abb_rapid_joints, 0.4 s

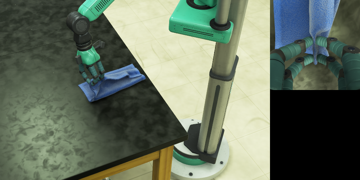R joints -58 62 58 15 64 -109, 345 561 985, -23 9 -97, -91 34 24, 2, tips 18 -9 145, 18 8 145, -18 9 145, -18 -9 145. Torso joints 906. Camera -224 1581 2038, 26 -67 -69, -93 -36 0
MoveAbsJ [-57.6,61.6,58.5,15.5,63.7,-109.1], vmax, fine, tool0;
g_MoveTo 1.5;
Set_thumb [18.1,-9.3,145.0];
Set_index [18.4,8.2,144.6];
Set_middle [-18.4,9.5,145.1];
Set_ring [-18.4,-9.2,144.9];
Set_torso [906.2];

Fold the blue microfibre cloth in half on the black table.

MoveAbsJ [-53.3,63.9,60.3,22.3,58.5,-104.5], vmax, fine, tool0;
g_MoveTo 0.0;
Set_thumb [18.8,1.4,140.1];
Set_index [18.4,-6.1,137.9];
Set_middle [-18.4,-7.6,137.1];
Set_ring [-18.4,6.3,137.6];
